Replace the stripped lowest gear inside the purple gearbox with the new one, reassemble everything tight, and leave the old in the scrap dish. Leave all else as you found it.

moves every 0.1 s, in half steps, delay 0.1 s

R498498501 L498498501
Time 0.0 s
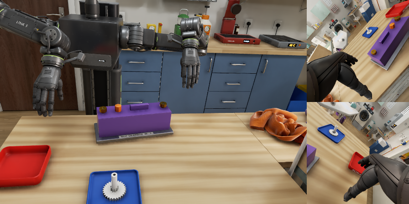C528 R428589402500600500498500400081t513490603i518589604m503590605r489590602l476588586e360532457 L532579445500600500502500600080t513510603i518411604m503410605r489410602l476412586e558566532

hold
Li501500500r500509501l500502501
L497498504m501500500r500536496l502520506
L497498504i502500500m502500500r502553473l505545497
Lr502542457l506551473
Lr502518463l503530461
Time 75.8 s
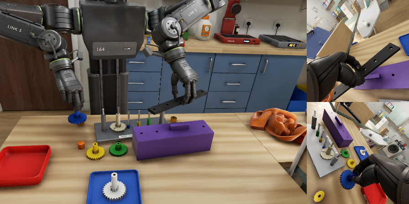C528 R443593405500600500564500424006t512530604i520547606m505550605r492535547l482535543e356530438 L524576400500600500433500574023t512478604i520443605m505442605r491464547l482465543e551508476

R500572504t502510497i499493498m500496498
R500542504t501503499i500498499m500498499
R499520503t500499500i500501500m500501500
R501506502t500499500i499501500
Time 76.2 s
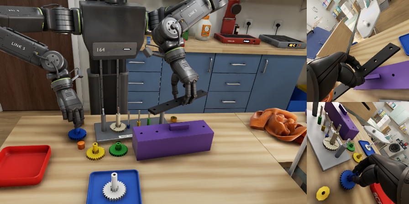C528 R443607405500600500565500424007t512529604i520548606m505550605r492535547l482535543e358536435 L524576400500600500433500574023t512478604i520443605m505442605r491464547l482465543e551509476

Rt500499500i499502500m500502500
Rt500498500i500502500m500503500 Lt503483495
Rt500494500i500507500m500506500r500500501l500500501
Rt500493500i500509499m500507500l500498502
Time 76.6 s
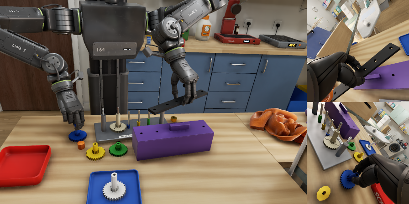C528 R443608405500600500564500424012t512527604i520550606m505552605r492535547l482535543e358536435 L524576400500600500433500574023t512478604i520443605m505442605r491464547l482465543e551509476

Rt500495500i500507499m500504500r500499505l500499504
Ri500503500r500499504
R499496503l500500502
R499476503r500500502l500500501
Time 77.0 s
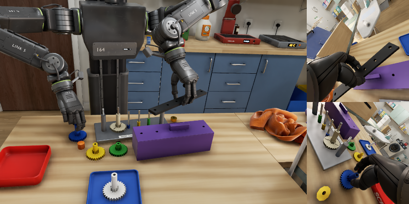C528 R443608405500600500564500424025t512521604i520558605m505558605r492534551l482533547e358536435 L524576400500600500433500574023t513478604i520443605m505443605r491464547l482465543e551509476

R502450503l500500501
R520418507r500500502l500500501
R543400515r500500502l501499503e524448489
R579408527500498500500e559440467
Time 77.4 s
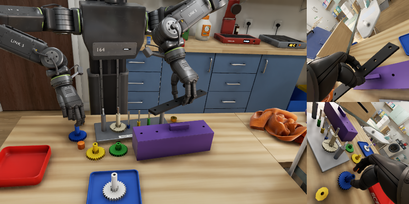C528 R443602405500600500564500423025t512520604i520558606m505558605r492534553l482533548e357534436 L524576400500600500433500574023t513478604i520443605m505443605r491464547l482465543e551509476

R607434536501496502500e597444448
R627464543e621456438
R632482543500496500500e631468443
R614492539 Lt501483495
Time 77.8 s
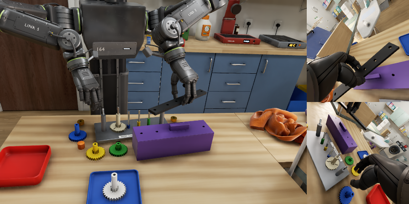C528 R458589409499600500565501424025t512520604i520558606m505558605r492534555l482532550e370525429 L524576400500600500433500574023t513478604i520443605m505443605r491464547l482465543e551508476

R586496530
R550496520
hold
R506498506
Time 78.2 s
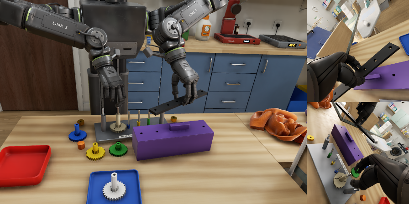C528 R474589414499600500566501425025t512520604i520558606m505558605r492534555l482532550e386522423 L524576400500600500433500574023t512478604i520443605m505443605r491464547l482465543e551508476

hold
R499500503
hold
hold
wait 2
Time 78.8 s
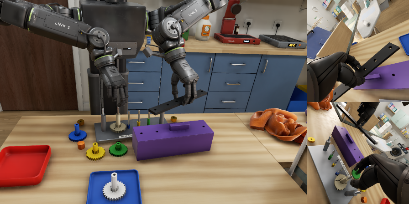C528 R475589414500600500566500425025t512520604i520558606m505558605r492534555l482532550e387522423 L524576400500600500433500574023t512478604i520443605m505443605r491464547l482465543e551508476

R499514503
R501530502
R501550502
R501558502t501503500i500496500m500498500
R499556503t501505500i500494500m500496500
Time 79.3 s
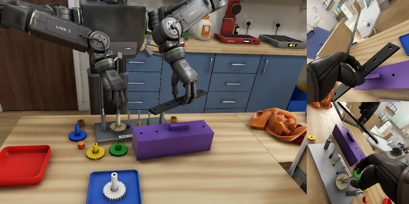C528 R475592414500600500566500425025t512520604i520558606m505558605r492534555l482532550e388525422 L524576400500600500433500574023t512478604i520443605m505443605r491464547l482465543e551508476

R499546503i500494499m500496500
R499528503t500504500i500494499m500496500e504514495
R499514503t500504500i500495500m500496500
Rt500504500m500496500
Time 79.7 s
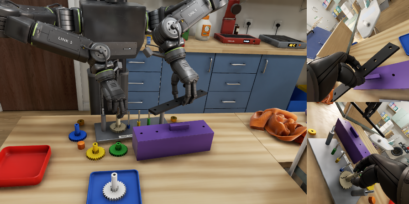C528 R475601414500600500566500425015t513525604i520551605m505554605r492534555l482532550e389530421 L524576400500600500433500574023t512478604i520443605m505443605r491464547l482465543e551508476

Rt500504500i500496500m500496500
Rt500499500i500500499m500495500
R499496503t500505498i499497499m500498499l500501499
R499478503t501511496i499495498m500497498r500500498l500500498
R499456503
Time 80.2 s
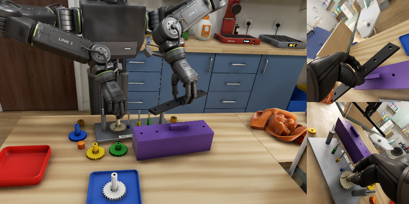C528 R475601414500600500566500425009t513528604i520549605m505550606r492534555l482533550e389530421 L524576400500600500433500574023t512478604i520443605m505443605r491464547l482465543e551508476

R499430503i499495498m500496498r499500498l501500498
R499414503i499494498r499500498l501500498e490450515
R498406501r500500498l501500498e487442519
R499400503r500500498l500500498e487440521
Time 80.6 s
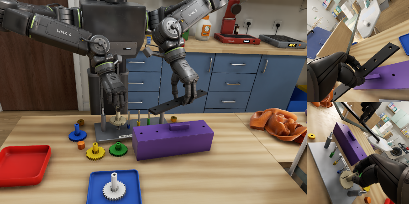C528 R475592414500600500566500425007t513529604i520548605m505550605r491534552l483533548e388525422 L524576400500600500433500574023t512478604i520443605m505443605r491464547l482465543e551508476

R499392503t501510497m499495498r500500498l500500498e488442523
R496386500r500500498l500500498e482446526
R477392483t502511497r500500498e463458528
R454410464500498500500i498494498r500501498l500501499e443478530
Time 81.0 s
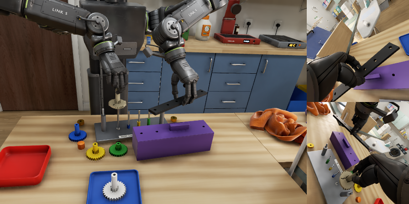C528 R475575414500600500566500425007t513529604i521548605m505550605r492534550l482533545e385515426 L524576400500600500433500574023t512478604i520443605m505443605r491464547l482465543e551508476

R429454443l500501499e425508526
R410496429t501511496e415534525
R401532422t501512495i498492497m500494497r500501499l500501499e419548523
R400548421
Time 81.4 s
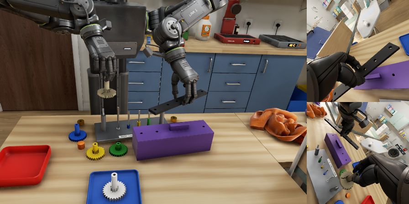C528 R466565407500600500567500426007t513530604i520548605m505550605r492535548l482534544e374514431 L524576400500600500433500574023t512478604i520443605m505443605r491464547l482465543e551508476

R400554421
R401556422l500501499
R401556422
R401556422
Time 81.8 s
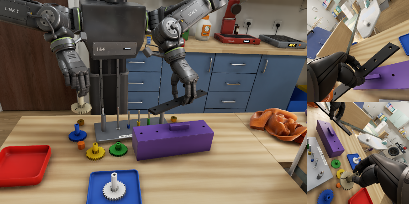C528 R449574393500600500567500426006t513530603i520548605m505549605r492536547l482535543e362523435 L524576400500600500433500574023t512478604i520443605m505443605r491464547l482465543e551508476

R401556422e464532522
R401558422
R401558422
R406562427
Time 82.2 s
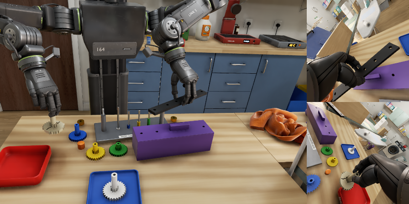C528 R433583380500600500567500426006t513530603i520548605m505549605r492536547l482535542e355530439 L524576400500600500433500574023t512478604i520443605m505443605r491464547l482465543e551508476

R424576442
R448588460
R473582481
R490566494t501509497i499494498m500496498 Lt500483495i500509498m499509497
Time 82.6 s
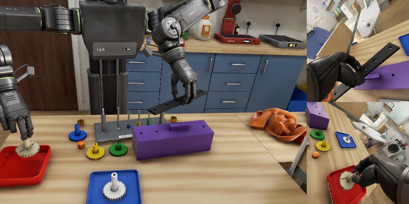C528 R419595369500600500567500426006t513530603i520548605m505549605r492536547l482535542e353535439 L524576400500600500433500574023t512478604i520443605m505443605r491464547l482465543e551508476

R498540501t500503499i500498499m500499499
R502520503t500499500i500501500m500501500
R502506503t500499500i500502500m500501500
Rt500499500i500502500m500502500
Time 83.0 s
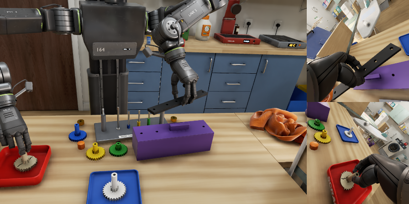C528 R418604368500600500567500426008t512529604i520549605m505550605r492536547l482535542e354538438 L524576400500600500433500574023t511478604i521443605m505442605r491464547l482465543e551508476

Rt500498500i500502500m500502500
Rt500494500i500507500m500506500r500500501l500499501
Ri500507500r500499504l501498502
Rt500495501r500499503l500499503 Lt503483495
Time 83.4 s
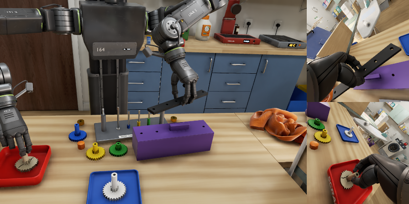C528 R418605368500600500567500426015t512526604i520553605m505554605r492536548l482535543e354538438 L524576400500600500433500574023t511478604i521443605m505442605r491464547l482465543e551508476

Rm501502501r500499506l500499503
Rr500499504l500499505
Rr500499504
R504496503
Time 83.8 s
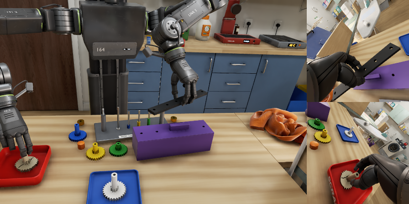C528 R418605368500600500567500426025t512521605i520558605m505558605r492534554l482533547e354538438 L524576400500600500433500574023t512478604i521443605m505442605r491464547l482465543e551508476

hold
Rl500500501
hold
hold
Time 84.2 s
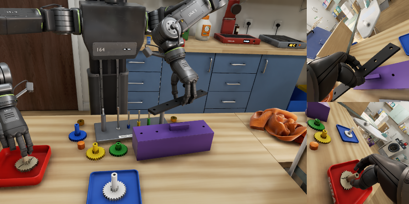C528 R418604368500600500567500426025t512521605i520558605m505558606r492533555l482532550e354538438 L524576400500600500433500574023t512478604i521443605m505442605r491464547l482465543e551508476

R504480503e503486498
R512462500
R542454490
R578460479
R609474469
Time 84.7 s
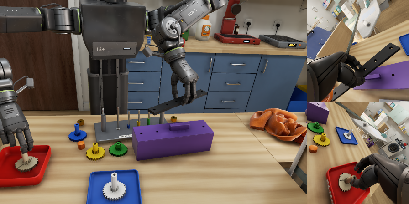C528 R420600368500600500567500426025t512521605i520558605m505558606r492533555l482533550e355536438 L524576400500600500433500574023t512478604i521443605m505442605r491464547l482465543e551508476

R623488465
R629496464e610490438
R630500466
R630500466
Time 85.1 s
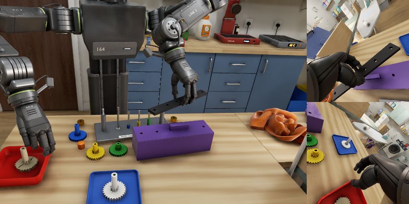C528 R438597362500600501567501426025t512521605i520558605m505558606r492533555l482533550e369534428 L524576399500600500433500574023t512478604i521443605m505443605r491464547l482465543e551508476

R628502467
R630502466
R627504465
R624504467
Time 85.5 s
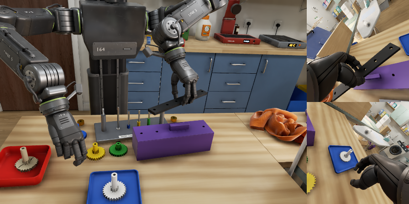C528 R459598355500600501567501426025t512521605i520558605m506558606r492533555l482533550e389535420 L524576400500600500433500574023t512478604i521443605m505443605r491464547l482465543e551508476

R616502469
R593502478
R566502483
R537500493
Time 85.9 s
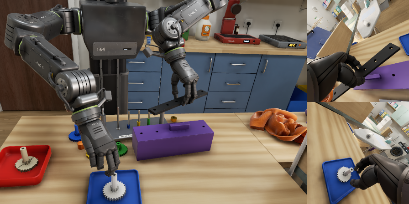C528 R478598350500600501567501426025t512521605i520558605m506558606r492533555l482533550e409540418 L524576400500600500433500574023t512478604i521443605m505443605r491464547l482465543e551508476

hold
hold
hold
R498500501
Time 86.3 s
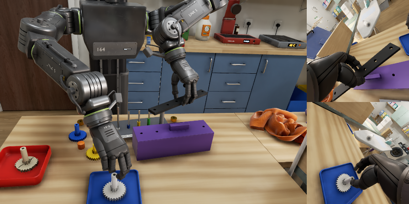C528 R483598348500600500567500426025t512521605i520558605m506558606r492533555l482533550e416541418 L524576400500600500433500574023t512478604i521443605m505443605r491464547l482465543e551508476

hold
hold
hold
hold
Lt503483495i498509497m500509497
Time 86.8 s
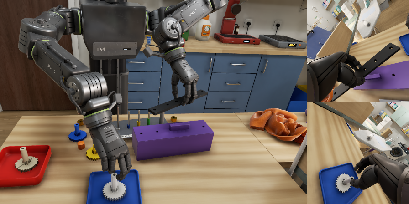C528 R483599348500600500567500426025t512521605i520558605m506558606r492533555l482533550e416542418 L524576400500600500433500574023t512478604i521443605m505443605r491464547l482465543e551508476

hold
R496496505
hold
hold
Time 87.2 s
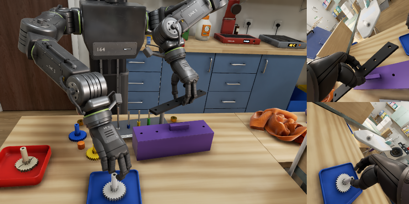C528 R483599348500600500567500426025t512521605i520558605m506558606r492533555l482533550e416542418 L524576400500600500433500574023t513478604i520443605m505443605r491464547l482465543e551508476

R497498504
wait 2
R494512506e505502502 Lt500482495m500508497e498502497
R491524508t500504500i499497500m500496500
R490532506t500506500i499495500m500494500
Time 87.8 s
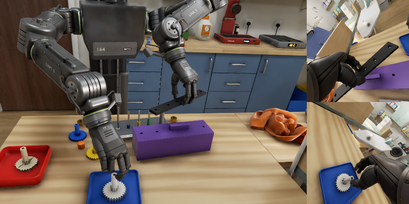C528 R483599348500600500567500426025t512521605i520558605m506558606r492533555l482533550e415541418 L524576400500600500433500574023t513478604i520443605m505443605r491464547l482465543e551508476

R492530507i500495500m500494500
R496522505t500505500i500495500m500494500
Rt500505500i500495500m500494500
Rt500505500i500495500m500494500
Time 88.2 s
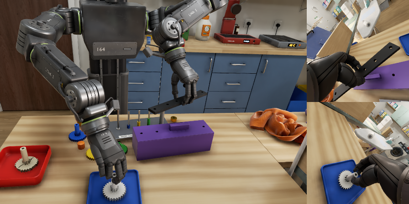C528 R482604349500600500567500426012t512527605i520552605m506551606r492533555l482533550e415543418 L524576400500600500433500574023t512478604i520443605m505443605r491464547l482465543e551508476

Rt500502499i500499499m500498499
Rt501508497i499497499m500497498r500501499l501500499
R499496503t502514495i499495498m499495497r500500498l501500498
R499476503t502516494i499493497m499493496r500500497
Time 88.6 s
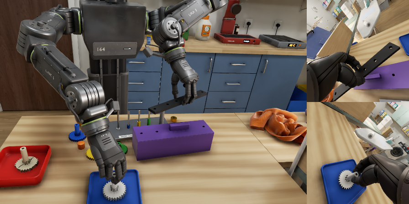C528 R482605349500600500567500426009t512528605i520550605m506548606r492534555l482533550e415543418 L524576400500600500433500574023t512478604i520443605m505443605r491464547l482465543e551508476

R499454510i499492497l501500498
R496434541i498491497r500500498l501500498
R490426577r500500498
R486432609r500500498l500500498e423412506
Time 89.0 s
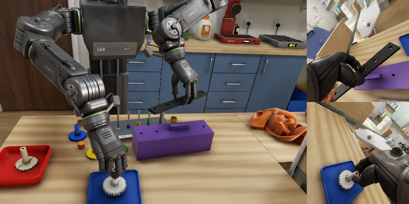C528 R482599350500600500567500426006t513530604i521550605m505548605r492533552l483533547e412540418 L524576400500600500433500574023t512478604i520443605m505443605r491464547l482465543e551508476

R482442627
R483450636r500500498l500500498
R484454638
R484456640e448444522
